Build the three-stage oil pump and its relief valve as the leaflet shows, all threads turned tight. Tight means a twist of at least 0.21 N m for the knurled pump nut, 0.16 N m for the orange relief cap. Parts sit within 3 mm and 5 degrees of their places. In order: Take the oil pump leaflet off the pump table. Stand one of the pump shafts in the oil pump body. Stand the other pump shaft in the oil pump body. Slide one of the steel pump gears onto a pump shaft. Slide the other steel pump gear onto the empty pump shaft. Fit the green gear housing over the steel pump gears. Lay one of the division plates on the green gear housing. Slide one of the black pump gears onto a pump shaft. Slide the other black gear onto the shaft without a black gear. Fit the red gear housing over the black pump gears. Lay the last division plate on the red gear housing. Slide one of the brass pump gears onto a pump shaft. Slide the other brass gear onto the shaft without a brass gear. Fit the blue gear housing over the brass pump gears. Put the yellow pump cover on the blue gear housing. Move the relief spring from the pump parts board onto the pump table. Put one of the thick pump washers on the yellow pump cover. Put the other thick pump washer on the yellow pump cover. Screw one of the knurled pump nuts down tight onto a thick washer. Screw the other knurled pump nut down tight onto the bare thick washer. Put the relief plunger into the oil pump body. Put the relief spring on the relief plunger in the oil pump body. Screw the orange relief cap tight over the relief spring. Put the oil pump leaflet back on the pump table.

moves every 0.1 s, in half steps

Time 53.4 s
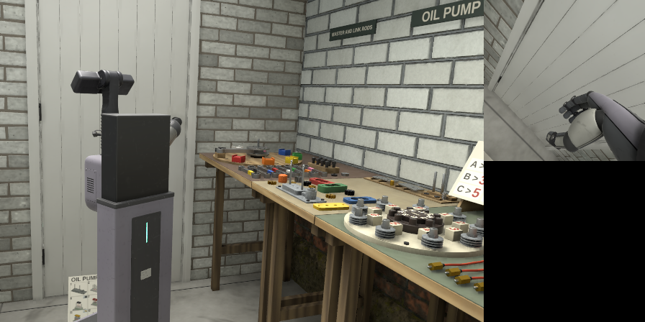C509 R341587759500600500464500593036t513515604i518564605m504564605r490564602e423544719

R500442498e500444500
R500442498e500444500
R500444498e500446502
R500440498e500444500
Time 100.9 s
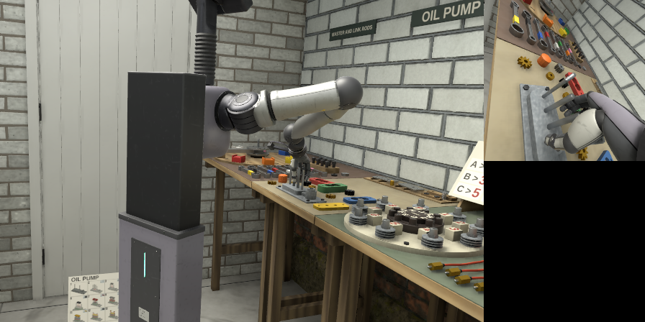C509 R558576622500600503553497585045t513511605i518569606m503568605r489567603e574497540

hold
hold
hold
R498490500
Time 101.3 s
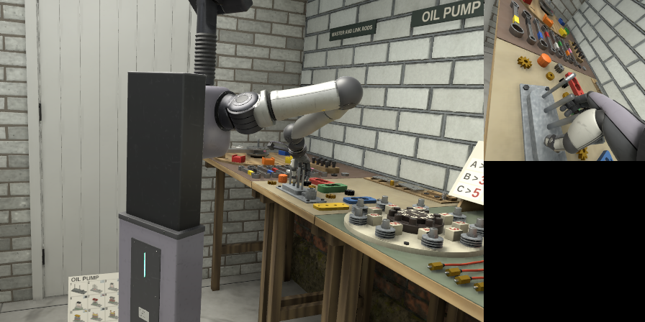C509 R558576622500600503553497585046t513510604i518569606m503568605r489569602e574497540

R498472500
R498440500
R500404502
R519386495500502498500
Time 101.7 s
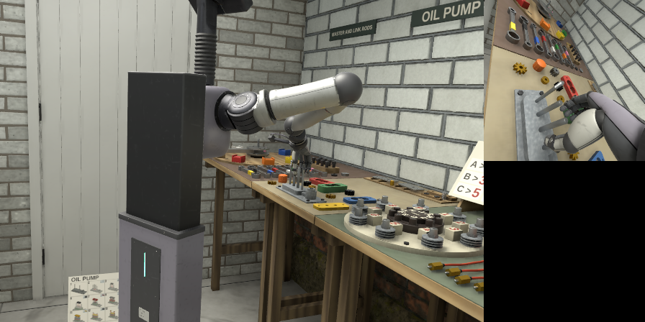C509 R558566622500600503553497585046t513510604i518569606m503568605r489569602e573494537

R551392479
R585422463497504496500
R611464448495506497500e484578407
R624500442493506495500e487608417
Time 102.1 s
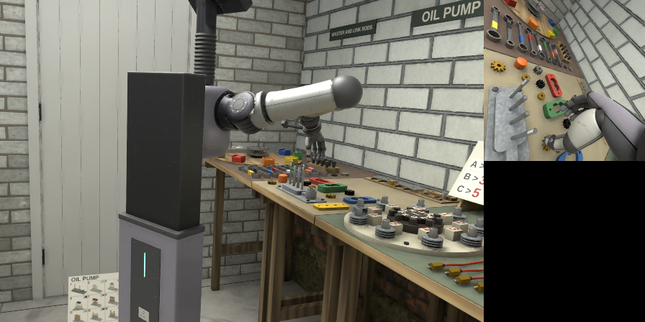C509 R571555616502600502555497584046t513510604i518569606m503568605r489569602e570497524

R631526438493508493500
R633538436491508493500
R635542436491510493500
R635542436491508493500
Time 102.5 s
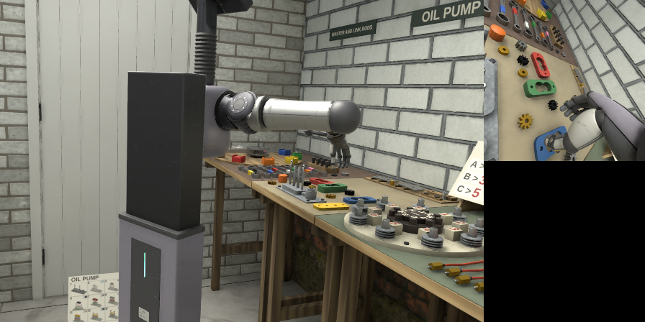C509 R592560607505600498558499581046t513510604i518569606m503568605r489569602e568512514

R635542438492508491500
R635544438492508491500
R634546440492510491500
R624548444493510493500
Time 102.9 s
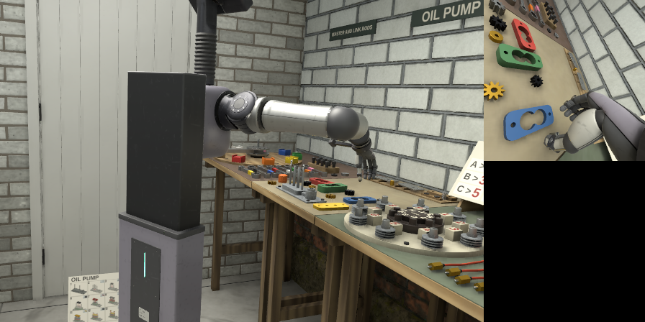C509 R613567597508599494562500579046t513510604i518569606m503568605r489569602e566516513

R609550450495508493500
R583548461495506495500
R554544474
R528532487
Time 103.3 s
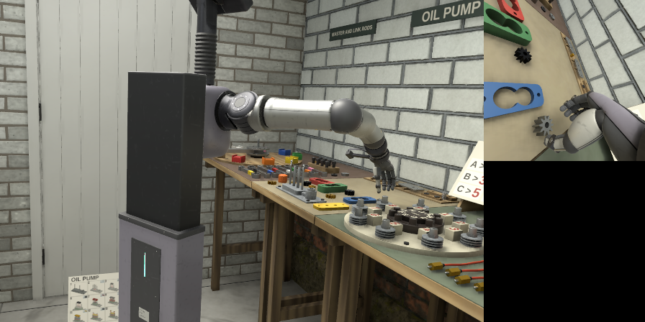C509 R626575591510599491564500577046t513510604i518569606m503568605r489569602e568512516

hold
R502508500
hold
R498500500
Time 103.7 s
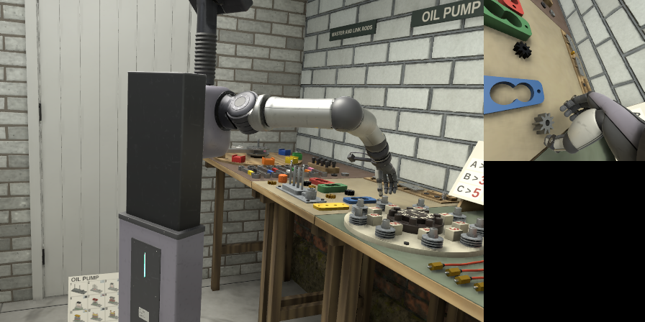C509 R627577591510599491564500577046t513510604i518569606m503568605r489569602e569510517

hold
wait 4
R498516500
R496532501
R496540501
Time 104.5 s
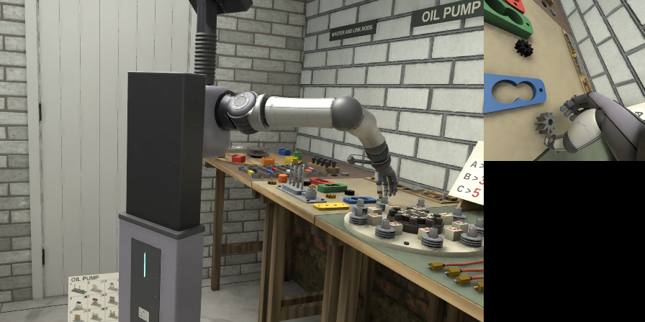C509 R627579591510599491564500577046t513510604i518569606m503568605r489569602e569510518

R494538501
R496526501
hold
hold
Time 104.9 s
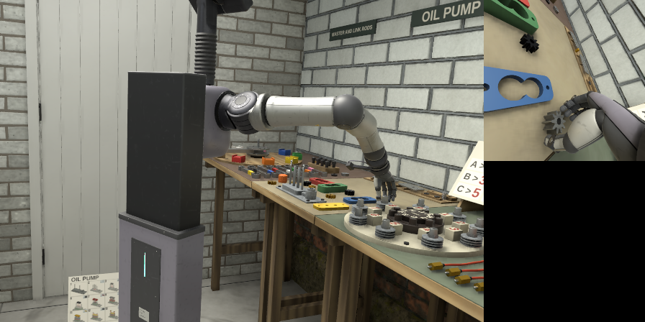C509 R627584591510599491564500577046t513510604i518569606m503568605r489569602e570509520

hold
hold
Rt500505500i500496500m500496500r500496500
Rt500513500i500488500m500488500r500488500
Ri500488500m500488500r500488500
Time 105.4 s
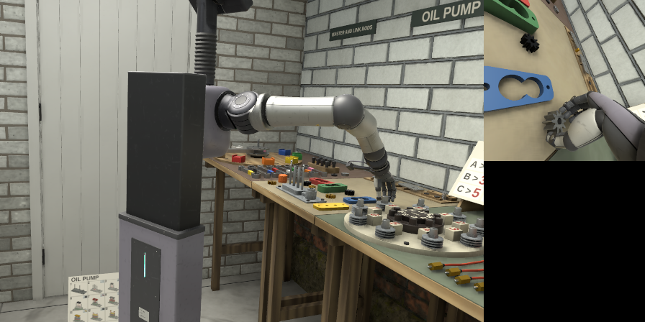C509 R627584591510599491564500577032t513517605i518562606m503561606r489562603e570509520

Rt500503499i500498499m500499499r500494500
Rt501507498i500496499m500499499r500496500
Rt501514497i499493498m500498499
R498496502t501516496i499491498m500495499
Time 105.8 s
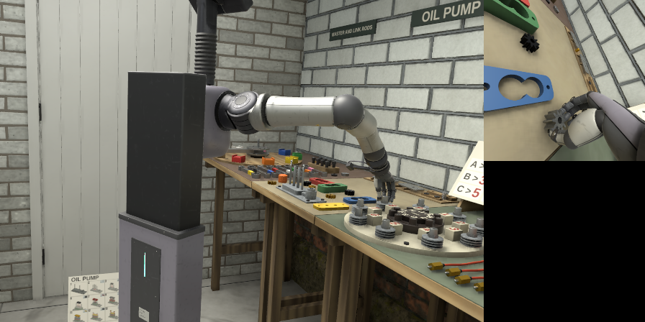C509 R627584591510599491564500577025t513522604i518560605m503559605r489556603e570509520

R496482503i499491497
R492462503t501514496i500489497m500495499r500498500
R476434512
R454414524i500489498
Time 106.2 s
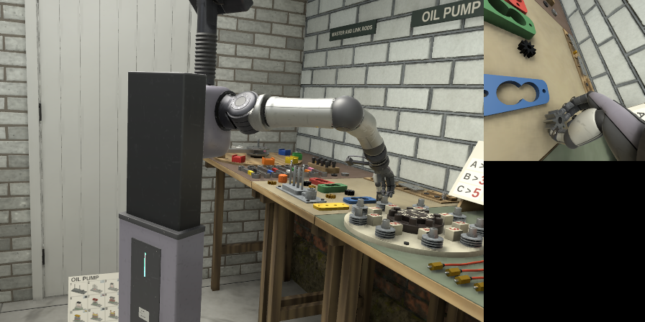C509 R625578592510599491564500576023t513523604i518559605m503558605r489554603e569510518

R426412539
R403422551
R387440560
R377456564
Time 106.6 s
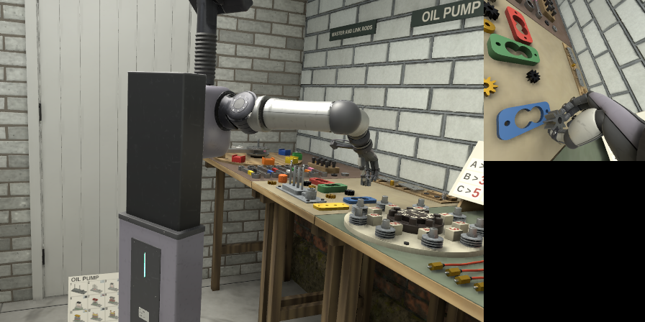C509 R611567599511599491564500577023t513523604i518559605m503558605r489554603e568513515

R372464567
R370468567500498500500
R368472570
R368472570
